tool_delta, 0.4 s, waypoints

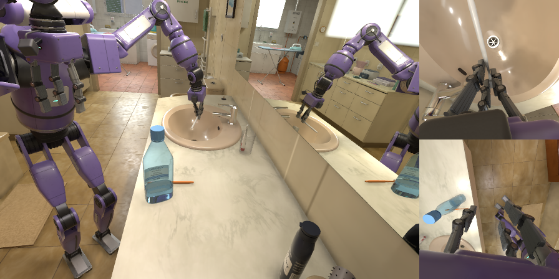R -345 225 531, 0 100 0, -98 0 18, 60. L -19 519 1239, 13 97 22, -97 7 24, 9. Camera 1413, 5 49 87, 100 -9 0

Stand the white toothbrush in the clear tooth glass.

R500500500500500500500 L583401414518467537498
